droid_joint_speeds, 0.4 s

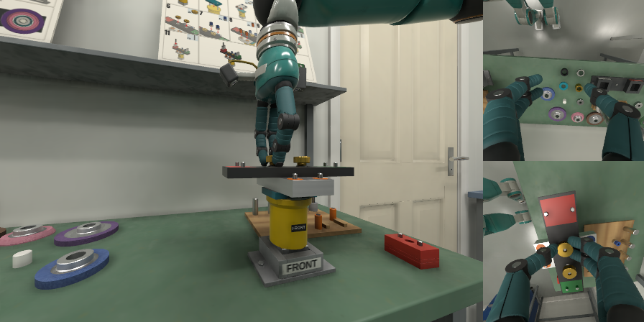R joints 136 74 -89 121 116 -84 84, 400 -150 167, 1 1 -100, 99 -17 1, 14, tips 0 -16 145, 12 14 146, -12 16 146. L joints 144 90 -82 131 129 -96 -19, 320 210 233, 0 -1 -100, 4 100 -1, 64, tips 0 41 145, 12 -40 147, -12 -40 147. Torso joints 408. Base. Head -18 0. Camera 185 -28 159, 95 -31 0, -31 -95 0

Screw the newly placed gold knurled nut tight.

[0.18, -0.04, -0.24, -0.01, 0.03, 0.10, 2.03, 1.00, 0.000, 0.000, 0.000, 0.000, 0.000, 0.000, 0.000, 0.000, 0.000, -0.01, 0.00, -0.01, 0.00, -0.01, 0.01, 0.00, 0.49, 0.000, 0.000, 0.000, 0.000, 0.000, 0.000, 0.000, 0.000, 0.000, 0.002, 0.000, 0.000, 0.000, 0.00, 0.00]
